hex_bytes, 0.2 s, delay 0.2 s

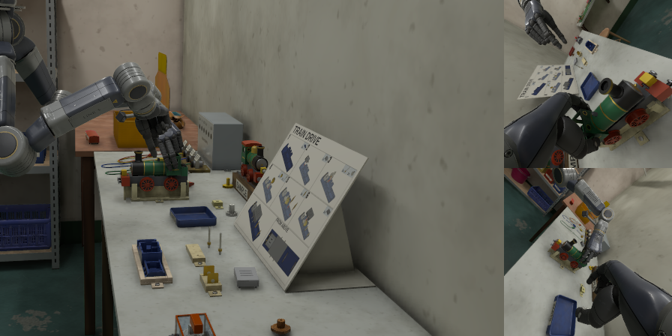R -232 314 1583, 25 94 21, -7 -20 98, 32, tips 14 14 124, 15 79 125, 6 43 74, -10 40 66, -21 39 60. L -220 412 1835, 34 94 2, -26 8 96, 42, tips 16 -18 124, 23 -76 125, 6 -76 125, -10 -43 56, -22 -41 51. Base. Camera 517, 1 22 98, 100 -5 0

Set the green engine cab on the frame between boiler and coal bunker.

800800800800800800AA58008008008008008008008008008008008008008008008287FC8307FB7807DAB62800800800800800800800800800800800800800800800800800800
